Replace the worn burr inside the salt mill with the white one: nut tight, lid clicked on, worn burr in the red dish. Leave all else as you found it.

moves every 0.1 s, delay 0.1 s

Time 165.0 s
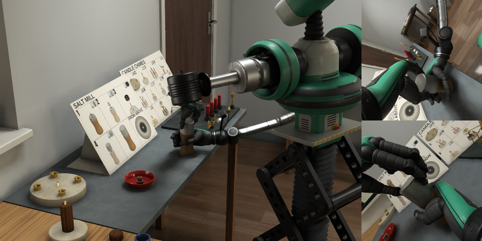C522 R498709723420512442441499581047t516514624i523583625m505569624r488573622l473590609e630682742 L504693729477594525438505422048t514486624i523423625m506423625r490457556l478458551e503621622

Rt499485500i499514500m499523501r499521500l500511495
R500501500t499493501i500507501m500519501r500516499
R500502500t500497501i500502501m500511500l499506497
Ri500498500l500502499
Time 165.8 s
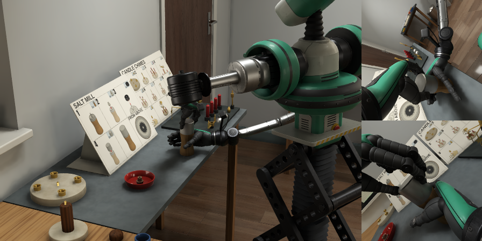C522 R498710723420513442441499581089t515495625i521599625m504600626r488600621l472602603e630682742 L504693729477594525438505422048t514486624i523423625m506423625r490457556l478458551e503621622

R501500501l500497502 Lt501500500i500501500m500501500
Rt500499500 L500500499t500501500i500499500m500499500
R502499501l499500500 Lt500501500i500498500m501498500
Rl500501500 Lt500501500i500498500m500498500
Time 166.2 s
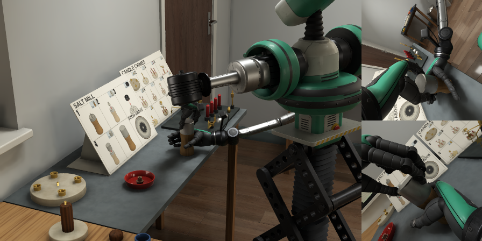C522 R498710724420513442441499581090t515494624i521599625m504600626r488600621l472599605e630682743 L504693729477594525438505422052t514489624i524421626m506421625r490457556l478458551e503621622

R502500501 Lt500501500i500498500m500498500
R502500501 Lt501507499i500493500m500492500r500502503l500502502
R502500501 Lt501510500i500488500m500485500r500501503l501502503
R502500502 L500496500t501512500i500484500m500483500r500502506l501502506
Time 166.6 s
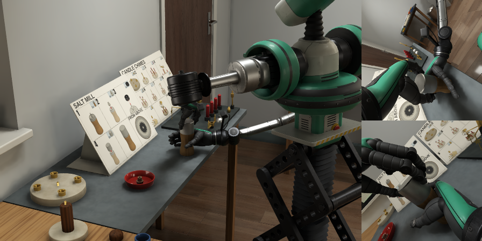C522 R499710724420513442441499581090t515494624i521599625m504600626r488600621l472599605e631682743 L504693729477594524438505422063t515493624i524416626m506414625r490458558l478459552e503621622

R503500502 L500489500t500509500m500489500r500500504
R505499503 L500482500i500496500m500497500r500500502
R507499504 L500476500m500502500r500500502l500500502
R509500506 L504472497r500500502l500500502
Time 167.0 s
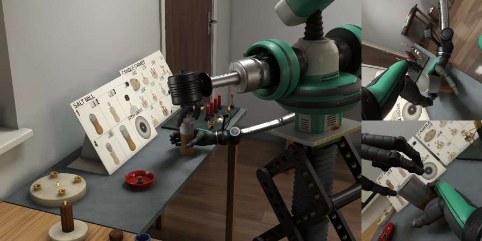C522 R500710725420513442441499581090t515494624i521599625m504600626r488600621l472599605e632683743 L504687729477594525438505422087t515504624i524403626m506401625r490459562l479461557e503620620

R511500508 L508470492r500500502
R517498512 L512468487r500500502
R526496518 L516468484499500501500
R531491522 L516471484r500501501
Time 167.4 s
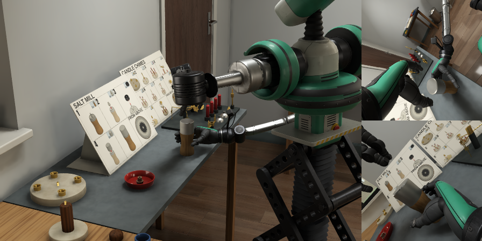C522 R506710730420513442441499581090t515494624i521599625m504600626r488600621l472599605e638684746 L508674725477594525438505422086t515504624i524403626m506403625r490459565l479461559e506618615

R531486522 L514476487e510501486
R523486516e528502503 L509484492
R511492507e513499505
Re503498503 L500499499
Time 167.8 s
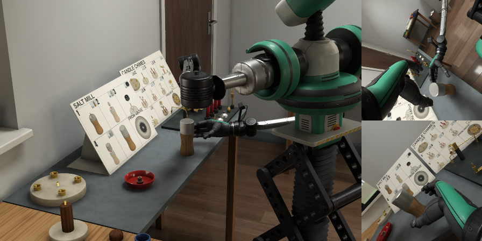C522 R518706738420513442441499581090t515494624i521599625m504600626r488600621l472599605e652686747 L514665720476594525438505422086t515504624i524403626m506403625r490460566l479461559e511618609

hold
hold
hold
hold
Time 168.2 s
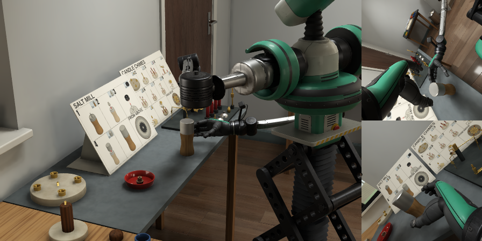C522 R518705738420513442441499581090t515494624i521599625m504600626r488600621l472599605e653685748 L513665720477594524438505422086t515504624i524403626m506403625r490460566l479461559e511618609

hold
hold
R500499500e500502496
hold
hold
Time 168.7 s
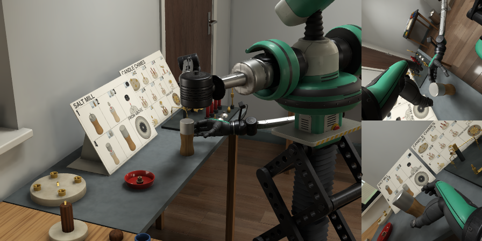C522 R518705738420513442441499581090t515494624i521599625m504600626r488600621l472599605e653685747 L513665720477594524438505422086t515504624i524403626m506403625r490460566l479461559e511618609

hold
hold
hold
hold
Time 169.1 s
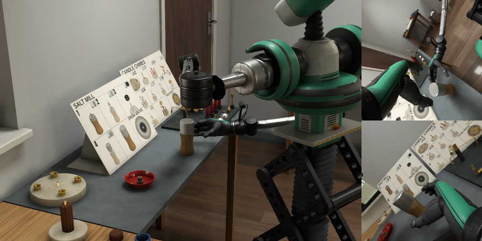C522 R518705738420513442441499581090t515494624i521599625m504600626r488600621l472599605e653686747 L513665720477594524438505422086t515504624i524403626m506403625r490460566l479461559e511618609

hold
hold
hold
hold
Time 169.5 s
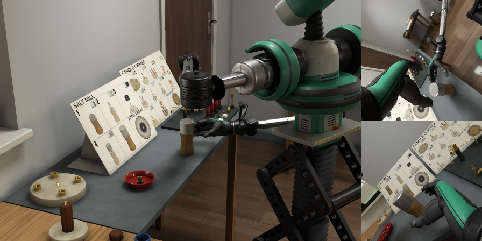C522 R518705738420513442441499581090t515494624i521599625m504600626r488600621l472599605e653686747 L513665720477594524438505422086t515504624i524403626m506403625r490460566l479461559e511618609

done
